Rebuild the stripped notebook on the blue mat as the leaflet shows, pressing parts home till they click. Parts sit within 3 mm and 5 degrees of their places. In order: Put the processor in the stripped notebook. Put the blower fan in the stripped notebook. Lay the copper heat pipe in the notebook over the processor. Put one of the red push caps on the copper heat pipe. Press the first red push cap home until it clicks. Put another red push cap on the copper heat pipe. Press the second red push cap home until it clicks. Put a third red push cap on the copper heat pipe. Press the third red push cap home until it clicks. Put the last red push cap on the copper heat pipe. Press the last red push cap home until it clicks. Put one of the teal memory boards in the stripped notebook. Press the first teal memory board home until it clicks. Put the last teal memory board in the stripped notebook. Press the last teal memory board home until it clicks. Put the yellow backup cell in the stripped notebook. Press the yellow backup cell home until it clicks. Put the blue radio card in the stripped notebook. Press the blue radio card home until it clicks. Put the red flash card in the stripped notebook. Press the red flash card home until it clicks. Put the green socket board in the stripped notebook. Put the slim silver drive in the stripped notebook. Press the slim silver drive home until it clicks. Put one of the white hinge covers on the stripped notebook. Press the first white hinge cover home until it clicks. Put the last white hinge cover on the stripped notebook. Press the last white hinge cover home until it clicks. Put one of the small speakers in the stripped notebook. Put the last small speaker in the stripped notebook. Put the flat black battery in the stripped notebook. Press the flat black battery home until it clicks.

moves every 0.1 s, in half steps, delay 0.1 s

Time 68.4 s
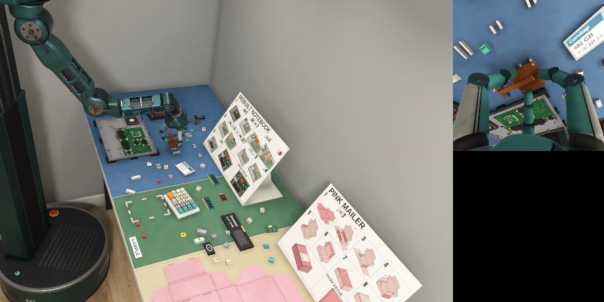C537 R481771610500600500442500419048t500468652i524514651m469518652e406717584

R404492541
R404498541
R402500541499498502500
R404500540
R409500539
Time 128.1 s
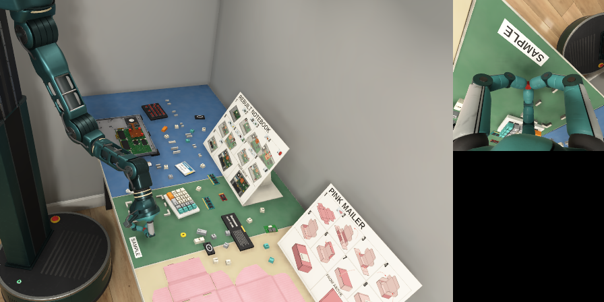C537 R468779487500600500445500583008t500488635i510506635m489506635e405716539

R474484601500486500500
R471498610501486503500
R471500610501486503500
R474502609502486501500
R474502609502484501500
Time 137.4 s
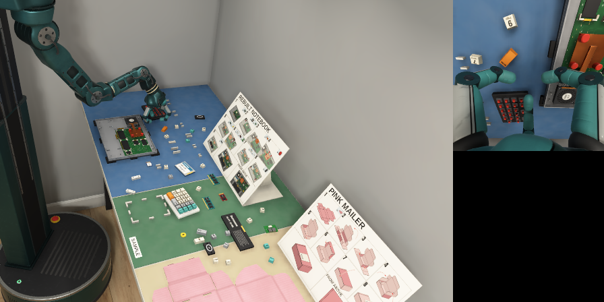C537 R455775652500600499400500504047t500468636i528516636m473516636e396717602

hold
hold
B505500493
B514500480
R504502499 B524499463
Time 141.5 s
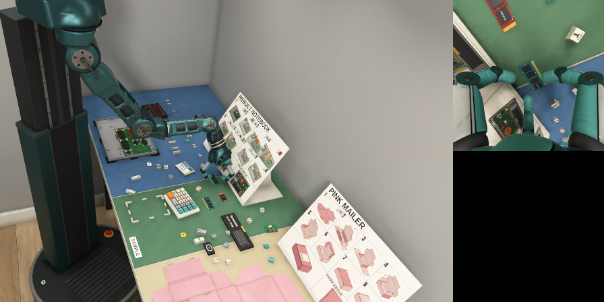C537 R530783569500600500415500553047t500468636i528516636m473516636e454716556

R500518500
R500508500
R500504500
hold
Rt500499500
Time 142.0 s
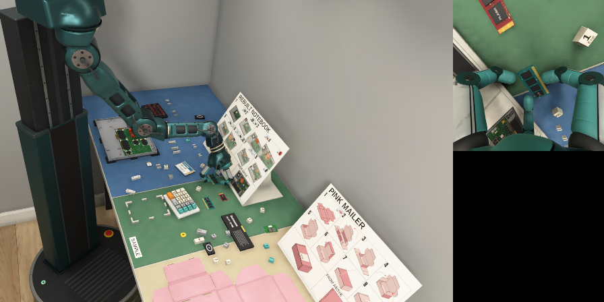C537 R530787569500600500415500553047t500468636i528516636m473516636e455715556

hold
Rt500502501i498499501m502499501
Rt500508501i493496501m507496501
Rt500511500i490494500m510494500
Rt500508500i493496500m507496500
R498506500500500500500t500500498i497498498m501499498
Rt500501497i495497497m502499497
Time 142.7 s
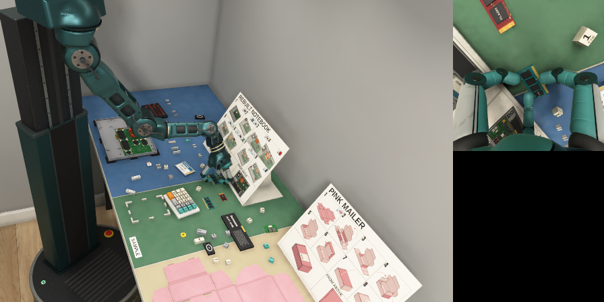C537 R531786569500600500416500553035t500475638i524514637m479512637e455715556

Rt500501498
hold
hold
R500494500
R498486500
R500476500
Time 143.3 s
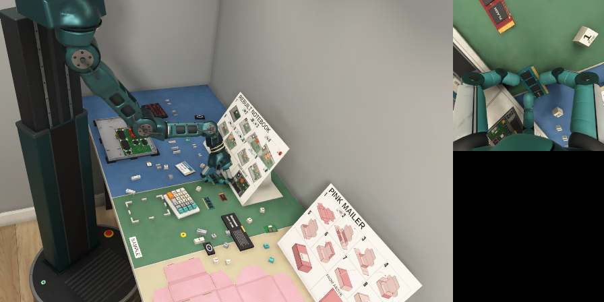C537 R530786569500600500415500553035t500475636i524514637m478512636e455715556

R494472499
R472464502500506500500
R446462506500512500500
R418472510500516500500
R398488511500518502500
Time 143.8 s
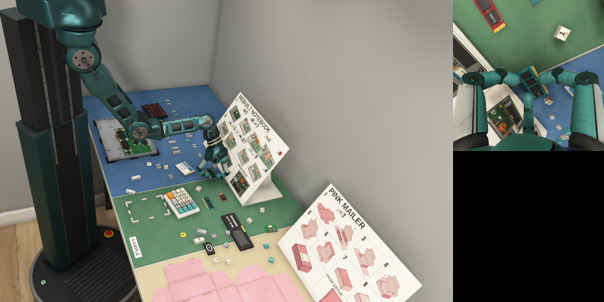C537 R525778569501600500418501557035t500475636i524514637m478512636e449719555

R388498511500522502500
R390500512500522502500
R392502512500520502500
R400502510498520502500
R420502508498516500500
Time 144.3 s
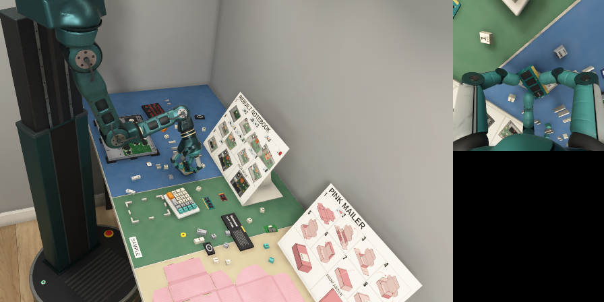C537 R497777572501600501429500571035t500475636i524514637m478512636e428727550

R444502506500512500500
R470502503500506502500
hold
hold
hold
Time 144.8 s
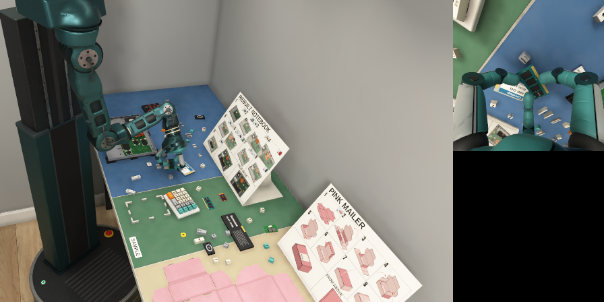C537 R484777573501600500436500577035t500475636i524514637m478512636e421729547

hold
B499500501
B493500504
B481500511
B467500516
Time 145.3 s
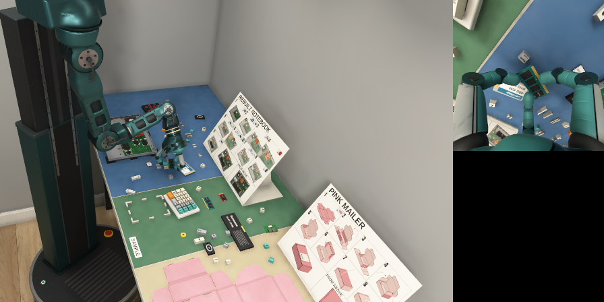C537 R484777575500600500435500576035t500475636i524514637m478512636e420729548

B456500518
B446500524
R494498503 B440499529
B437499533
R500500500 B437499534
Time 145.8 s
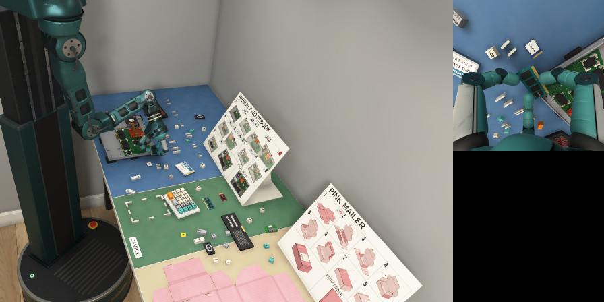C537 R460777597500600500428500569035t500475636i524514637m478512636e400729564

B439500533
B446500530
B454500527
R502500498 B466501522
B479501514
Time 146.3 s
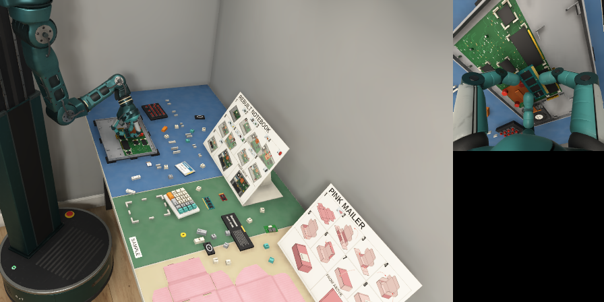C537 R427777621501600500420501560035t500475636i524514637m478512636e373729580

hold
hold
R506502496
hold
hold
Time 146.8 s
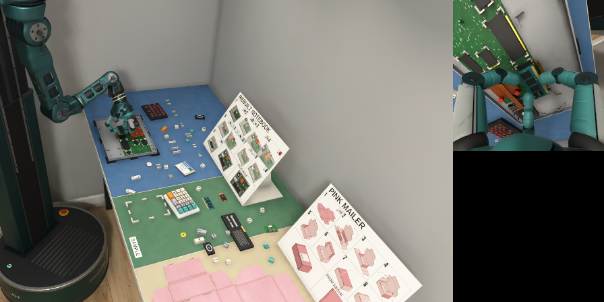C537 R423777624500600500419500558035t500475636i524514637m478512636e368729583

R496498502
hold
hold
B500500500
R504506498
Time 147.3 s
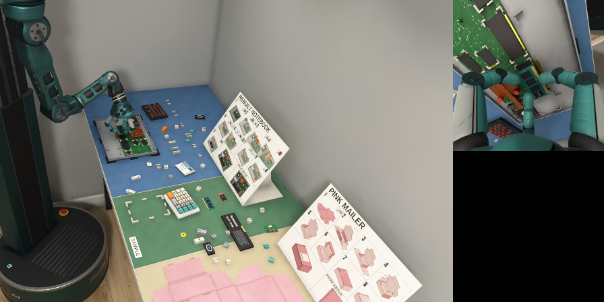C537 R422777624500600500418500558035t500475636i524514637m478512636e368729583

R506512498
R506514500
R504514500
R502512500
R500512498
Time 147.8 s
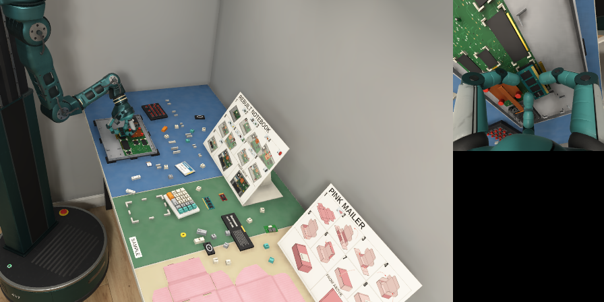C537 R423780624500600500418500558035t500475636i524514637m478512636e368729583

hold
R498504500
hold
hold
hold
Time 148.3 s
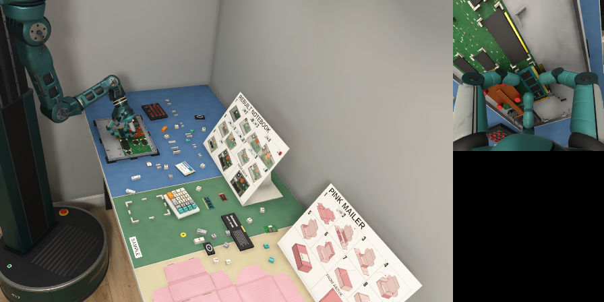C537 R423781624500600500418500558035t500475636i524514637m478512636e368729583

R500502500
R498504502
R498504502
R500504500
hold
R500502500
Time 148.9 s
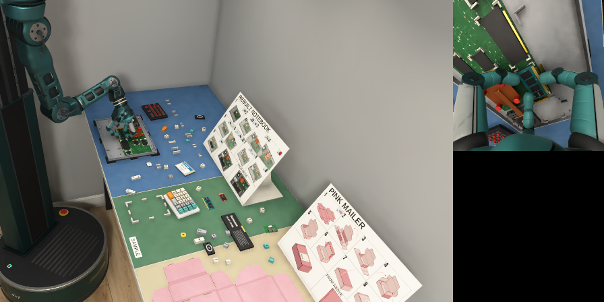C537 R423782624500600500418500558035t500475636i524514637m478512636e368729583

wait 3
Rt500500499i497498499m501500500
Rt500497500i500500499m498501500
Rt500495501i502501500m496502501
Rt500494501m495503501
Ri502501500
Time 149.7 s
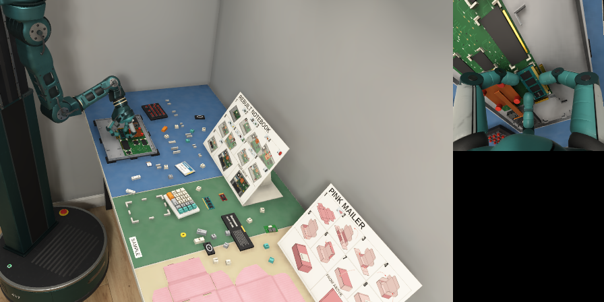C537 R423783624500600500418500558038t500473636i524514636m477513636e368729583

Ri502501500
hold
Rt500501500i497498498m504498498
Rt500505499i491495496m509495496
Rt500509497i487492493m514492493
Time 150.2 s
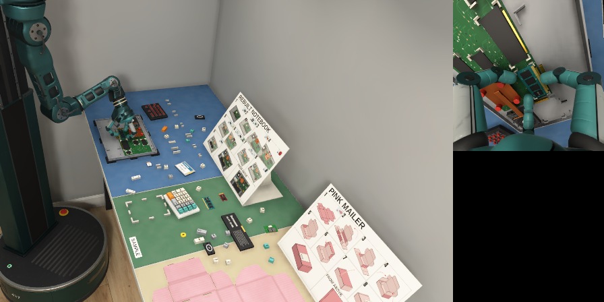C537 R423783624500600500418500558042t500470636i525514635m475514636e368729583

Rt500499501i503502502m497502502
hold
hold
Rt500498500
hold
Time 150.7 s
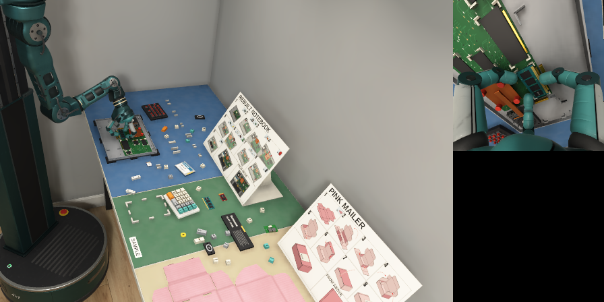C537 R423782624500600500418500558041t500470637i525514636m475514636e368729583

Rm498501500
R500498500m498501501
R500494500m498501501
R500490500
R500488500m500500499
hold
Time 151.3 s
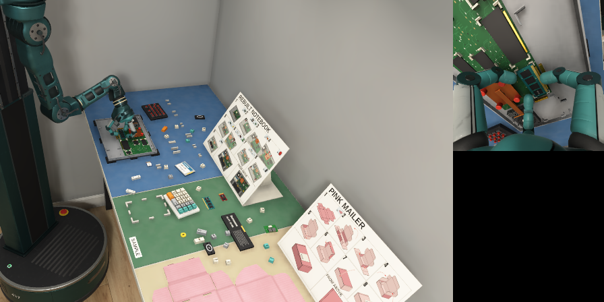C537 R423781624500600500418500558044t500470636i526515636m473515637e368729583

Rm501500500
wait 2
Rt500505500i496498500m504497500
R498500500
R496500502t500505500i496497500m505497500
R496500502t500503500i496497500m504497500
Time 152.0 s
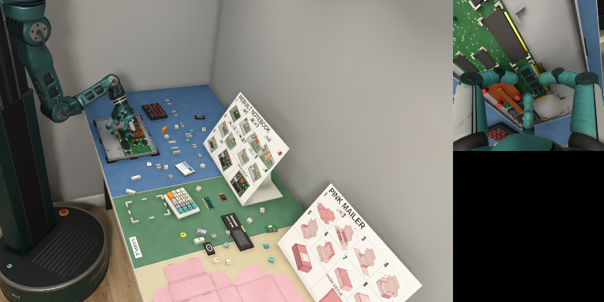C537 R423780624500600500418500558037t500473636i523514637m477514637e368729583

R496500502t500503500i496498500m504497500
R496502502i496497500m504497500
Rt500503500i496497500m504497500
R498502500t500503500i496497500m504497500
R498502500t500504500i496497500m505497500
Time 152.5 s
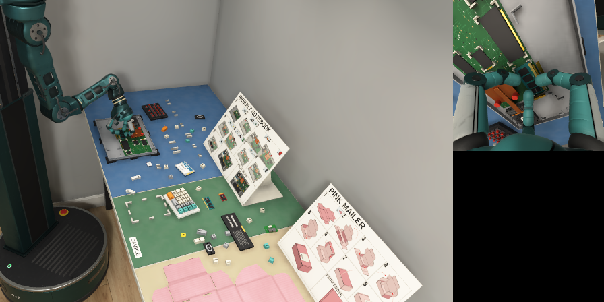C537 R422781625500600500418500558025t500478636i518510637m483510637e368729583

R498504502t500504500i496497500m505497500
Rt500504500i496497500m505497500
R500504500t500504500i495497500m505497500
R500504500t500504500i495497500m505497500
R500504500t500504500i495497500m505497500
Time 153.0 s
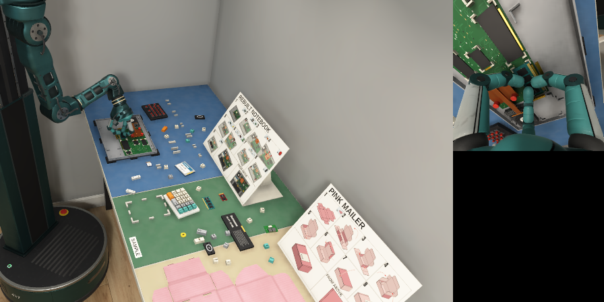C537 R422782625500600500418500558011t500484636i511506637m490506637e367729583

R500504500t500505500i495497500m505497500
R500506500t500505500i495497500
R500512498t500505500i496498499
R500520498500500502500t500505500
R500528498t500503500i498499499m502499499
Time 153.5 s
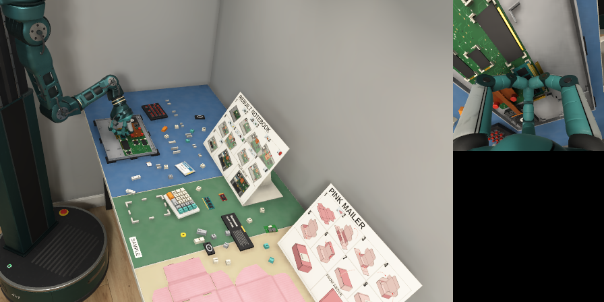C537 R422782625501600500418500558001t500491637i508504638m493504638e367729583

R498534498t500505496i491495494m508495494
R498536498t500513489i481489483m519489483
R498538498t500519483i473485472m526485472
Rt500519484i474485473m527485472
hold
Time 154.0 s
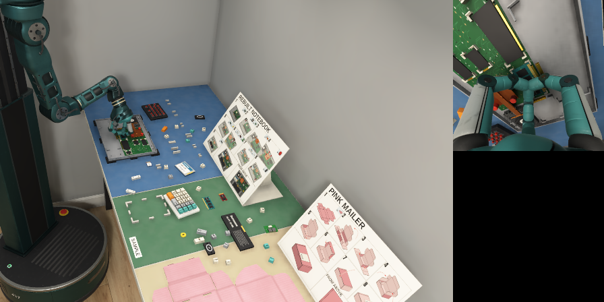C537 R422783625501600501418500558000t500493634i506504634m494503634e368728583

hold
R498508498t500515487i477487478m523487477
R498484504498496502500t500500498i493496492m507496492
R495468524498482502500t500482501i514508500m486508500
R492458546500464500500t500476503i521512502m478513502
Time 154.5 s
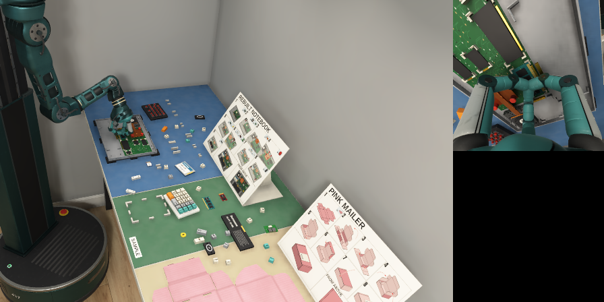C537 R421782626500600500418500557000t500493635i506504635m494503635e367729583

R487470570500450500500t500478504i520512504
R485486587500440500500
R486496604500432500500
R488500610502428500500
R486500612502426500500t500500499
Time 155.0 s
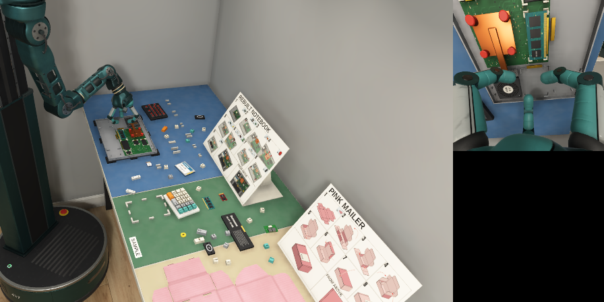C537 R418776645500600499401500514047t500468638i527516636m473516637e370727590

R484498609502426500500
R482498609502424500500
R484498607502426500500
R486498604502432500500
R488500592502438500500
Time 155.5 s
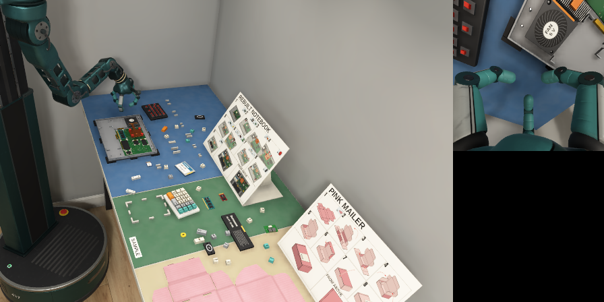C537 R414776674500600499415499448048t500468637i527516636m472516637e373722605

R491500574504450500500
R494498552504464500500
R495498528502482500500
R498500510502494500500
hold
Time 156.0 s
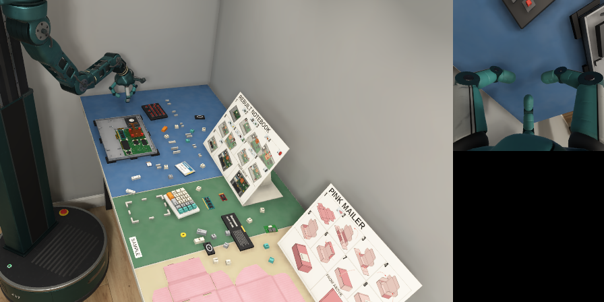C537 R412775691500600500441500419048t500468637i527516636m472516637e377716616

R502500498
hold
R500500498 B500500494
B500500485
B500500473
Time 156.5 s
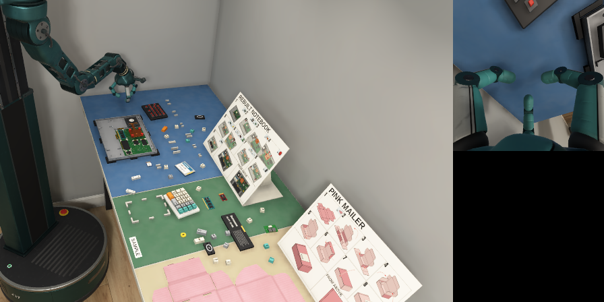C537 R412775691500600501441501419048t500468637i527516636m472516637e377716615

R502500498 B500500462
B500500451
R502500498 B500500442
B500500435
B500500429
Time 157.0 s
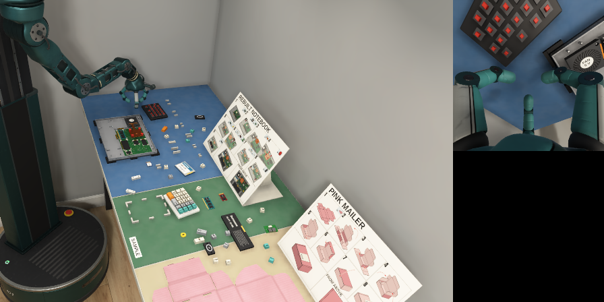C537 R428775679500600500430501429048t500468637i527516636m472516637e382716609

R500500498 B500500424
B500500421
B500500419
B500500419
B500500420
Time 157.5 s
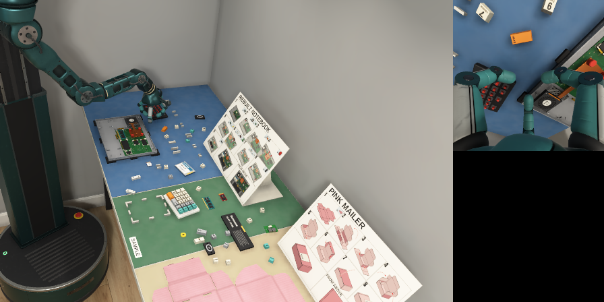C537 R452775651500600500413500451048t500468637i527516636m472516637e389716597

R500500500 B500500423
B500500428
B500500434
B500500441
B500500450
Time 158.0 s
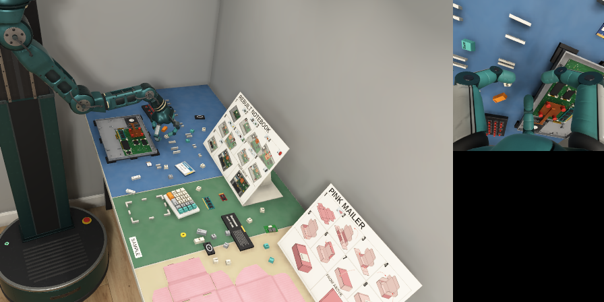C537 R468775618500600500403500477048t500468637i527516636m472516637e392716583

B500500460
R500500503 B500500471
B500500481
hold
R499500501 B505500501
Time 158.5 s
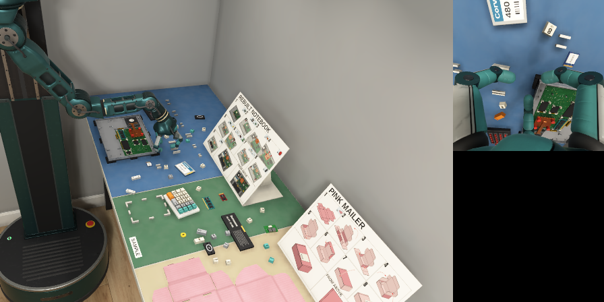C537 R472775600500600500400501490048t500468637i527516636m472516637e392716576

B512500506
B522500509
B530500512
R503500494 B538501516
B546501519
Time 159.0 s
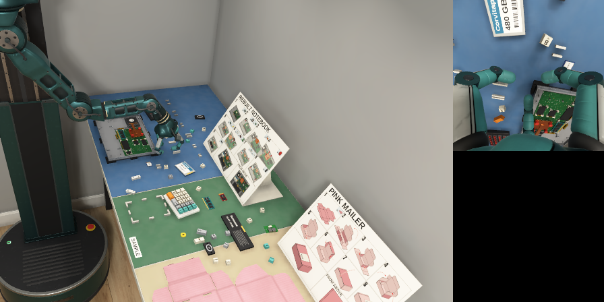C537 R474775596501600500401501488048t500468637i527516636m472516637e395716570

B553501520
B558501521
B563501525
R501500499 B567502526
R500500500 B570502528
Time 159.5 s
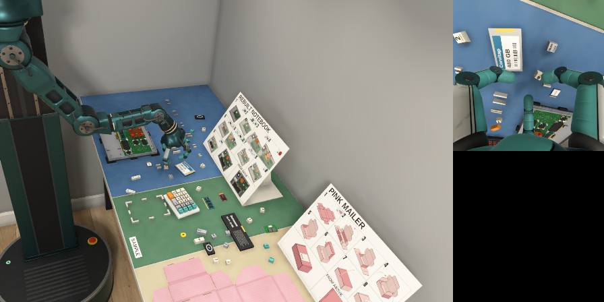C537 R483775580501600500402501480048t500468637i527516636m472516637e406716548

B572502528
B572502527
B572502528
B569502527
B566502525
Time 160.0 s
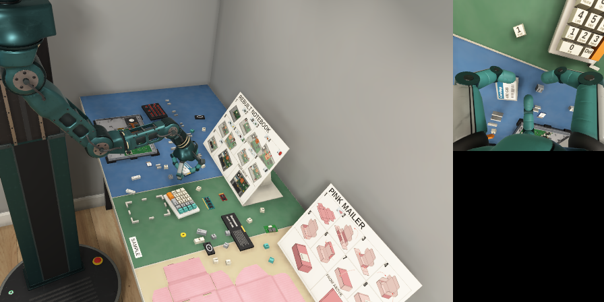C537 R498775560501600500405501470048t500468637i527516636m472516637e424716520

B563502524
B558501522
B552501519
B545501517
R498500501 B538501515
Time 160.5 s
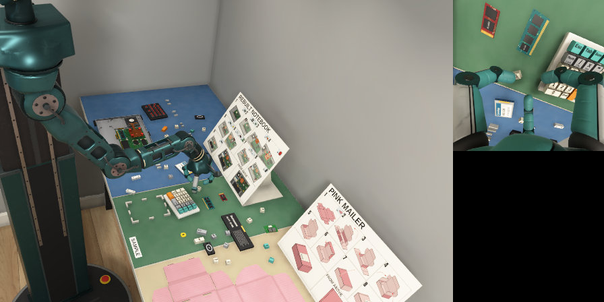C537 R512775544500600500407500462048t500468637i527516636m472516637e442716498

B530501511
B521500507
B512500504
hold
hold
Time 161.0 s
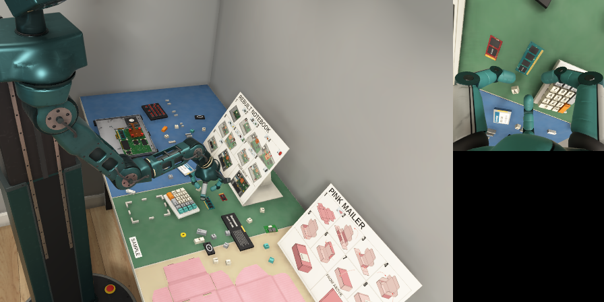C537 R519776537500600501409500459048t500468637i527516636m472516637e450716489

hold
hold
hold
hold
R509498486
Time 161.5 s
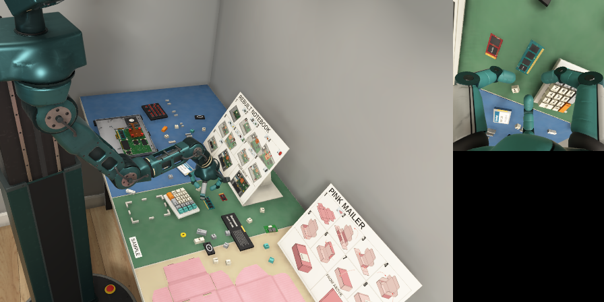C537 R518775537500600500409501458048t500468637i527516636m472516637e450716489

R517498476
R518502475
R516506478
R510510488
R504514495
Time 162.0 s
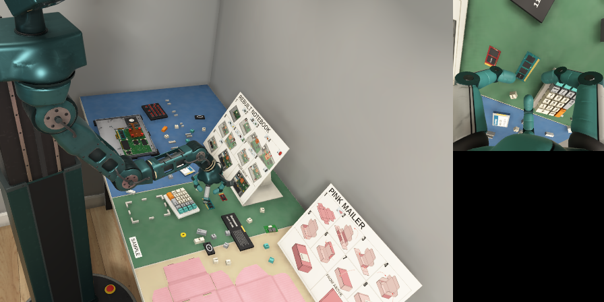C537 R522776533500600500409500458048t500468637i527516636m472516637e452716487

R502512499
R500510500
R500506500
hold
R499502498
